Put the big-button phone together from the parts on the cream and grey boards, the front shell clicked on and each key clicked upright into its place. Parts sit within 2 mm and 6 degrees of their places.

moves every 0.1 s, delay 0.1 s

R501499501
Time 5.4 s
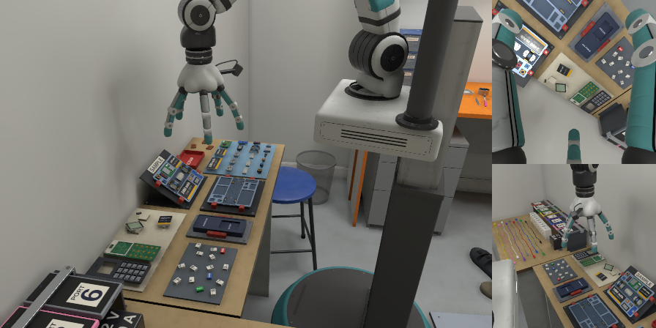C528 R477589469500600500460500408158t500410647i585472647m553573647r447573647l415472647e560472496

B498502500
B494508500
B488516500
B483523500
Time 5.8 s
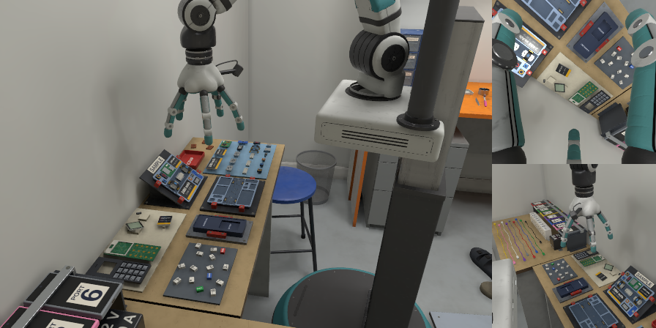C528 R478589467500600500460500408158t500410647i585472647m553573647r447573647l415472647e560472494

B478529500
B474534500
B472537499
B471538499
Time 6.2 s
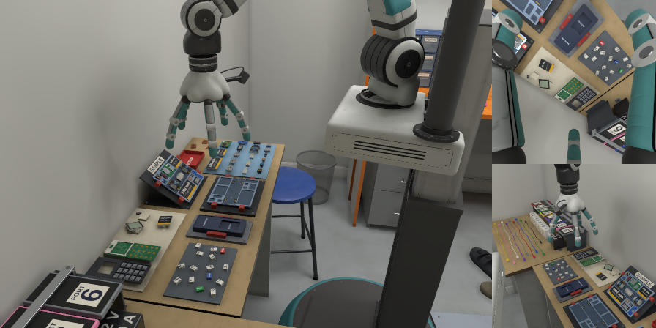C528 R482589450500600500460500408158t500410647i585472647m553573647r447573647l415472647e563472480

B472537500
B473534500
B477530500
B481525500
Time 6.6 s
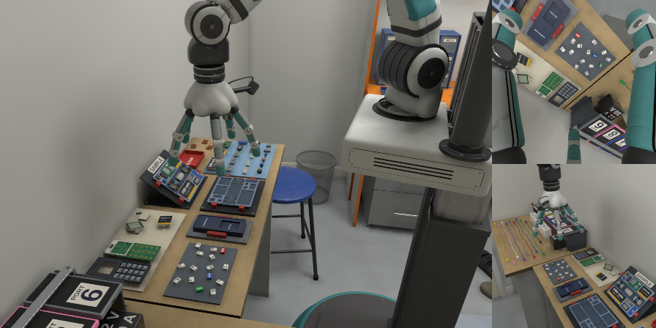C528 R487589429500600500460500408158t500410647i585472647m553573647r447573647l415472647e569472456

B486519500
B491512500
hold
hold
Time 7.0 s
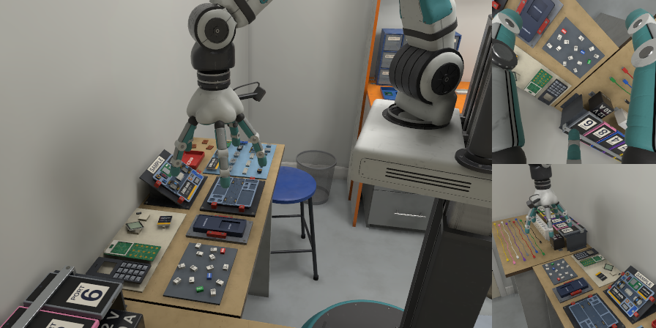C528 R489589422500600500460500408158t500410647i585472647m553573647r447573647l415472647e571472450

hold
hold
hold
hold
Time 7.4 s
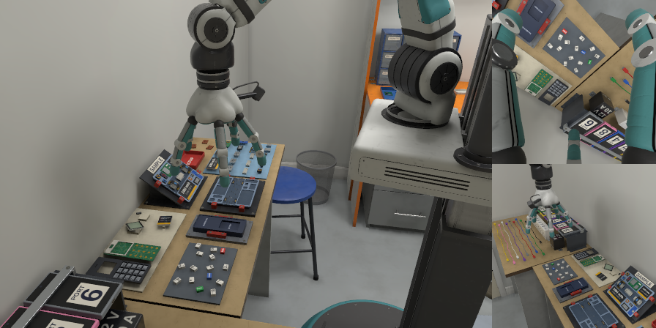C528 R488589423500600500460500408158t500410647i585472647m553573647r447573647l415472647e571472450

hold
hold
Ri501500500l499500500
Ri506498497l494498497
Ri514496493l486496493
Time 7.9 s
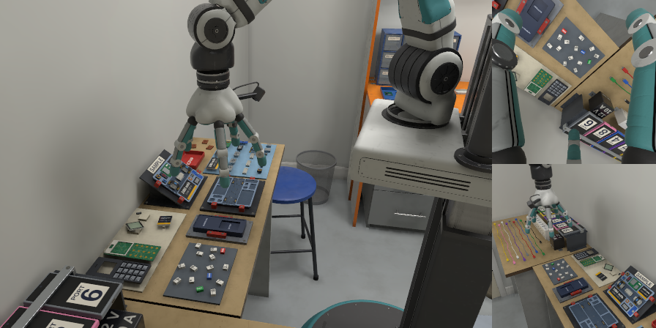C528 R488589423500600500460500408158t500410647i587472646m553573647r447573647l413472646e571472450

Ri517494490l483494490
Ri519494487l481494487
Ri514496490l486496490
Ri510497492l490497492
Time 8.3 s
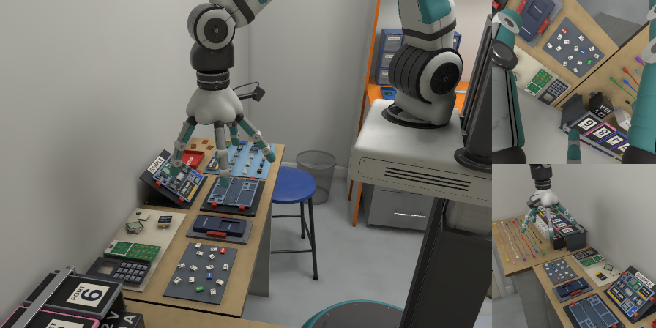C528 R488589423500600500460500408158t500410647i608465633m553573647r447573647l392465633e571472450

hold
hold
R499499506500509500500t500502500m499498500r501498500
R495500512500519500500t500506500m497495500r503495500
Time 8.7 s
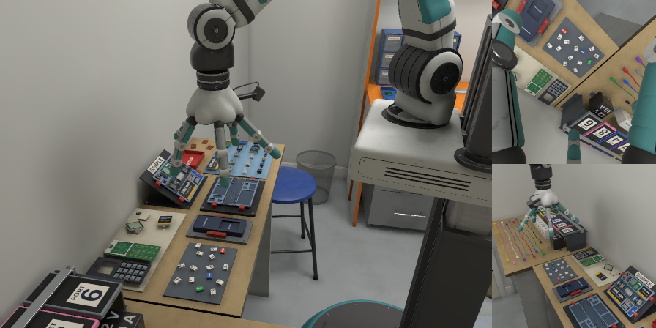C528 R488589423500600500459500409158t500410647i613464629m553573647r447573647l387464629e571472450

R492502518500529500500t500509500m495493500r505493500
R490503522500536500500t500510500m494492500r506492500
R489506524500540500500t500509500m494492500r506492500
R489509525500541501500t500507500m494492500r506492500
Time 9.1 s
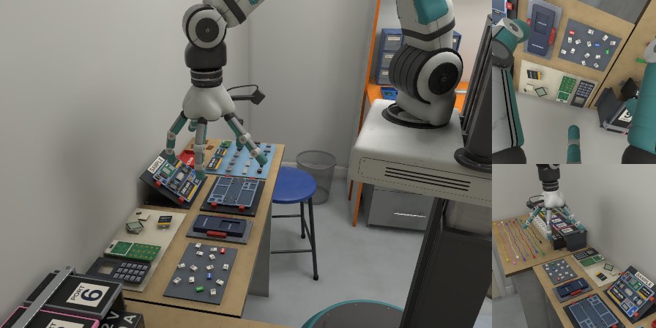C528 R483591432501600500418500443138t500423647i613464629m546562647r454562647l387464629e567473452

R489513525500540501500t500506500m494491500r506491500
R489517524500539500500t500505500m494491500r506491500
R489523523500537500500t500506500m493491500r507491500
R491529521501535500500t500507500m493491500r507491500
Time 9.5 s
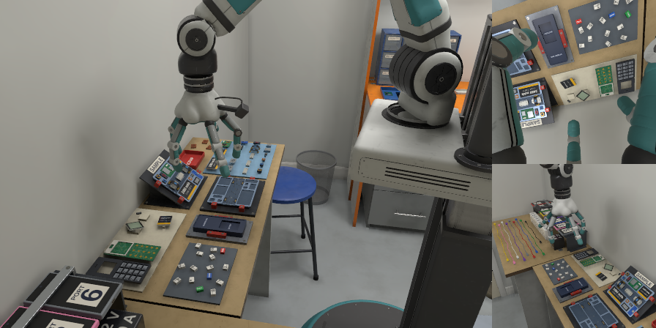C528 R479597441500600499400500492119t500429647i613464629m539553647r461553647l387464629e563475453

R493537519501531501500t500508500m493491500r507491500
R494543516500526501500t500508500m493491500r507491500
R496548512500519500500t500508500m493491500r507491500
R497549508500513500500t500508500m493491500r507491500
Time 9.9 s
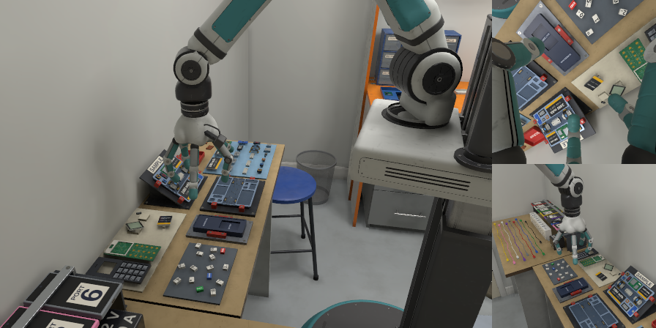C528 R475617449501600500407501537091t500440647i613464629m530541647r470541647l387464629e548484455

R499543504500508501500t500508500m497496500r503496500
R501532502t500509500m498496500r503496500
R502517501t500510500
Rt500504499m497495499r503495499
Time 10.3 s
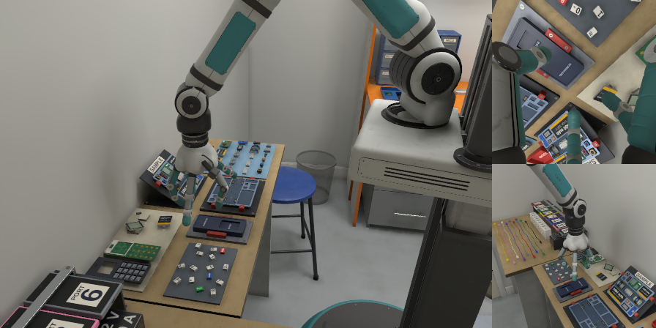C528 R474632450500600500410500544075t500451647i613464629m526536647r474535647l387464629e540491455

R501499501t500517495i498501502m490487495r509487495l502501502
Rt500503500i500499500m500501500r500501500l500499500
Rt500500501i500500499m503504501r497504501
Rl499500499
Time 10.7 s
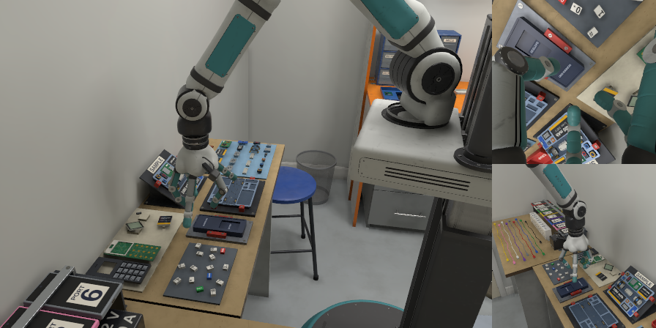C528 R474632450500600500410500544064t500459646i612464630m523532646r477532646l388463630e540491455

R502498501i501500499
Rl499500499
R502498501
hold
hold
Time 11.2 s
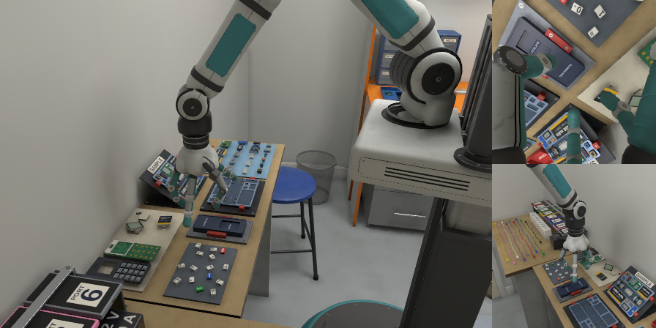C528 R475631451500600500410500544070t500457647i613463629m525535647r475535647l389464631e540490455

R494499504499508500500t500502500m499499500r501499500
R485499509497516500500t500505500m497496500r503496500
R476499514495524499500
R469499517494531498500t500505500m497496500r503496500
